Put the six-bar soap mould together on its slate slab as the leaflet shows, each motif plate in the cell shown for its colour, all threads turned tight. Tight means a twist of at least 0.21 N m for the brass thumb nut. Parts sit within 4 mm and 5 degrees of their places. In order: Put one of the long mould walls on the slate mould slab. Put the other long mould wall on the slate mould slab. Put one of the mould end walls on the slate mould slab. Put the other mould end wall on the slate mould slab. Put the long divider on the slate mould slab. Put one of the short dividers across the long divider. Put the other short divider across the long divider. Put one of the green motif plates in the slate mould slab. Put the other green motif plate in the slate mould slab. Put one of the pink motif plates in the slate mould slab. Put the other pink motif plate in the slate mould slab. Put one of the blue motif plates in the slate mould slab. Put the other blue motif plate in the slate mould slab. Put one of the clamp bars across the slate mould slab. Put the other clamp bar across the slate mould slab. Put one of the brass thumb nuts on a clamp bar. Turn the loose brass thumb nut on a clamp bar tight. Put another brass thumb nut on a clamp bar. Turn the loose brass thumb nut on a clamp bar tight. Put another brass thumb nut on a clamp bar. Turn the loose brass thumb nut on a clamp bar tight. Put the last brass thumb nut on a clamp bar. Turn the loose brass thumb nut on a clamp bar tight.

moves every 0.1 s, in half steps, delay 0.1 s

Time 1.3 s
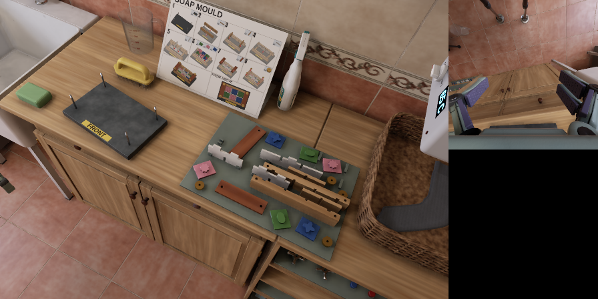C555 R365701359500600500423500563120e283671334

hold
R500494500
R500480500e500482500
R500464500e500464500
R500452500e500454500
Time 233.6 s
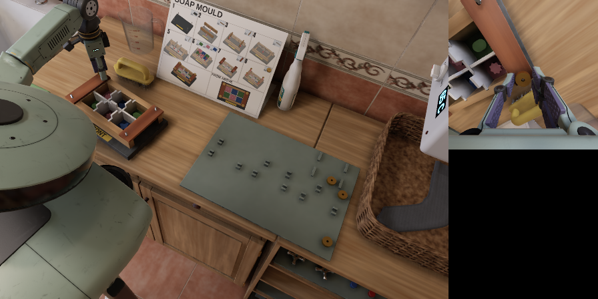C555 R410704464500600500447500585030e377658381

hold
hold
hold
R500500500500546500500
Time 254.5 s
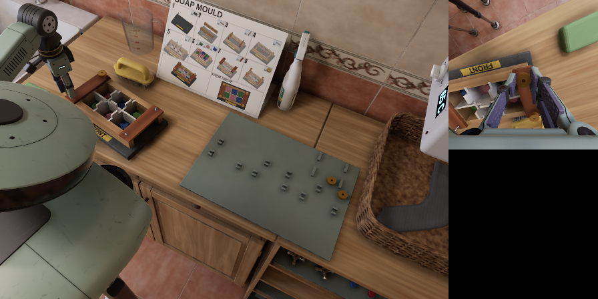C555 R390699437500600500435500576026e363662354

R500502500
R500506500
R500510500
R500512500
R500512500
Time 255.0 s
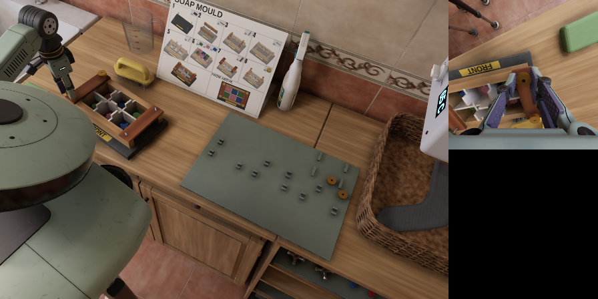C555 R390700437500600500435500576026e363662354

R500510500
R500508500
hold
R500502500
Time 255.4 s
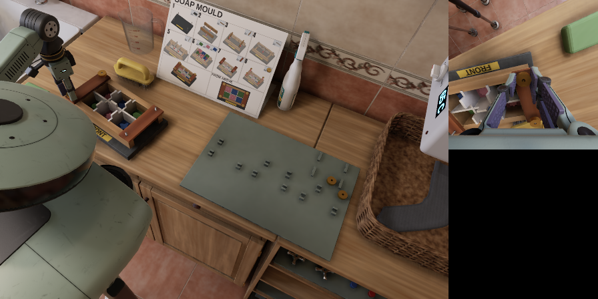C555 R390703437500600500435500576026e362663354

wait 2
R500502500500544500500
R500502502500588500500e498508504
R500502502500604500500e500502502
R500502500500606500500
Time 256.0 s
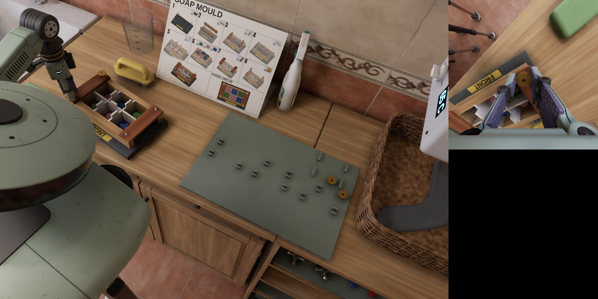C555 R390703437500600500471500596026e362664355

R500502500500608500500e500500498
R500502500500608500500
R500502500500608500500e500498498
R500502500500606500500e500496496
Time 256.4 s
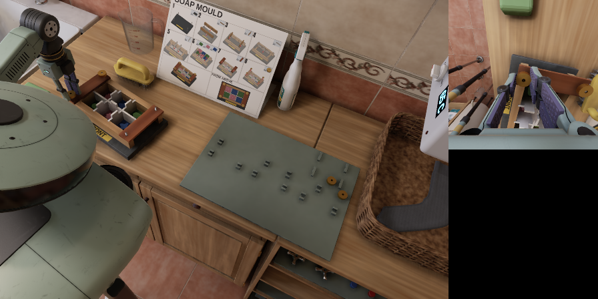C555 R390703438500600500548500588026e362665355

R500502500500608500500
R500502500500606500500e500500498
R500502500500608500500e500498498
R500502500500608500500e500498498
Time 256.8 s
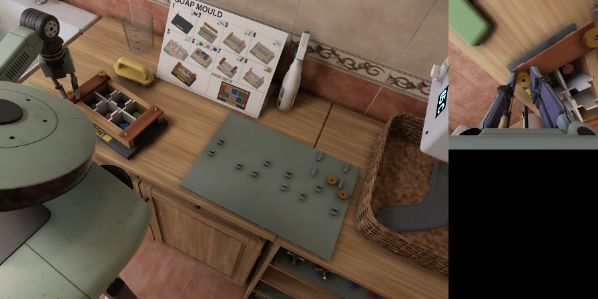C555 R390703438500600500597500526026e362665355

R500502500498606500500e500500500
R500502500500606500500
R500502500500606500500e500500500
R500502500500608500500e502496500
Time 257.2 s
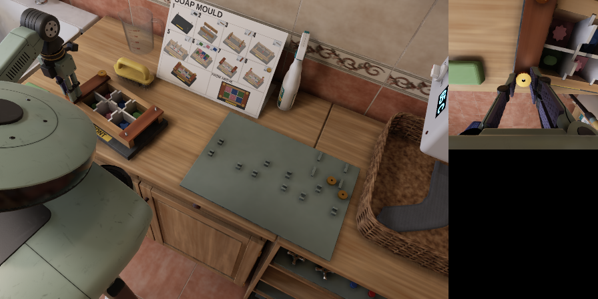C555 R391703438500600500586500449026e362666355

R500502500500604500500e502494500
R500502500498606500500e500498498
R500502500500606500500
R500502500500608500500e500500500
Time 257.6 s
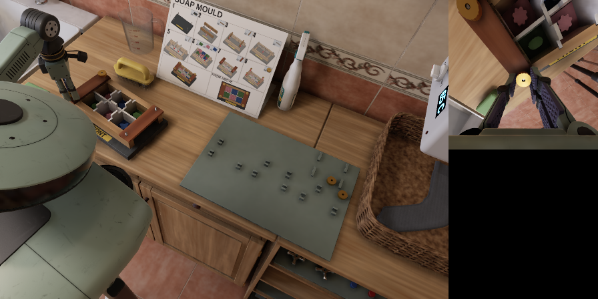C555 R391703438500600500524500403026e362664355

R498502500500608500500e502494500
R498502500500604500500
R498502500500604502500e500500500
R500502500500606502500
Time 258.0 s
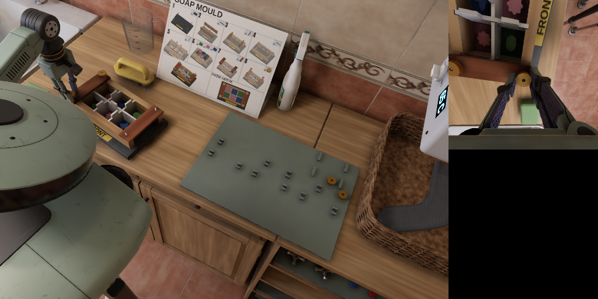C555 R391703438501600500447500415026e362666356

R498502500500608500500e502492496
R498502500500604500500e502494498
R498502500500606500500
R498502500500600500511
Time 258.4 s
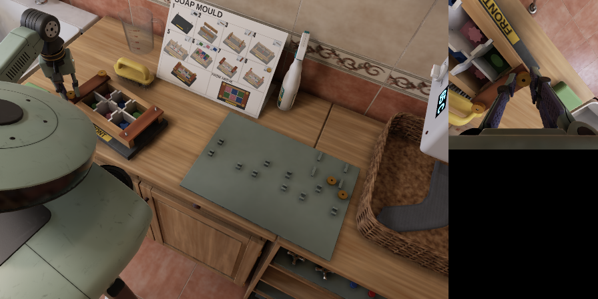C555 R391703437500600500402500479026e362665355

R500502500500560500500
R500502500500512500500
R500500500500456502500
R500500502500412500500e506470490
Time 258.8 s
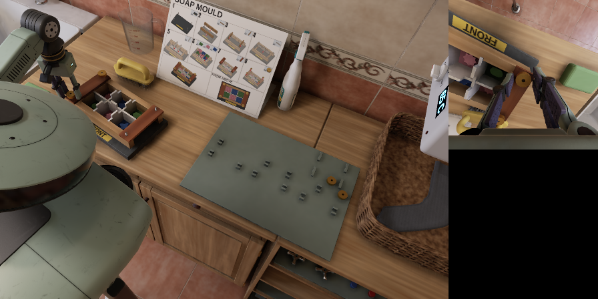C555 R391703437500600500400500509037e361669356

R502498502500394500500
R500498500500390500500
R500500500500390500500
R498500500500390500500e504488494
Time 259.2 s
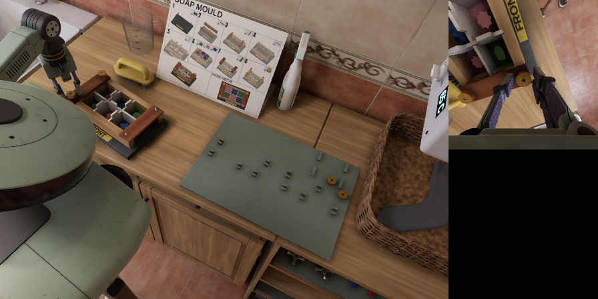C555 R391703438500600499423500437037e363662354

R500498500500390500500e502496498
R500500502502392500500e498506500
R500500502500392500500e500500500
R500500500500392500500e500498500
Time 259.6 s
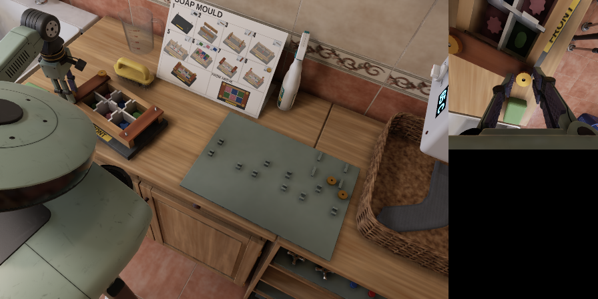C555 R391703438500600500495500400037e363660354

R498500500500392500500e498504498
R498502500500392500500e498504500
R500500500500390500500e500502500
R500500500500390500500e500498498
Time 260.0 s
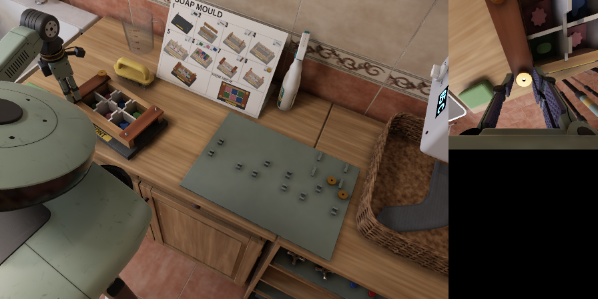C555 R390703438500600500570500428037e363660354

R500500500500392500500e500500498
R500500500500390500500e500498498
R500500498500392500500e500498498
R500500498500392500500e500500498
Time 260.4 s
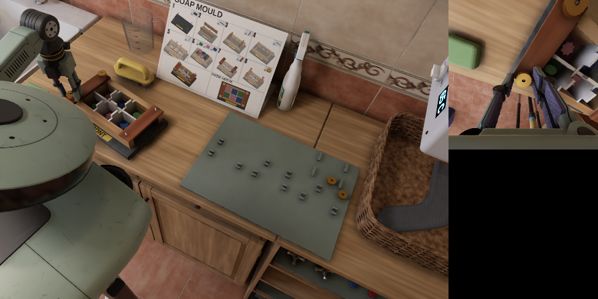C555 R390703438500600500600500503037e363660353

R500500500500394500500e500502500
R500500500500392500500e500502502
R500500500500388500500e498504500
R500500498500390500500e498504500
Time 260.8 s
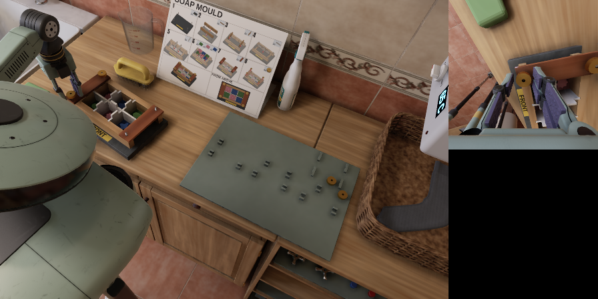C555 R390703438500600500566500575037e363660353

R500500498500392500500e500498500
R500500500500392500500e502496502
R502500500500392500500e502496500
R502500500500392500463e502498500
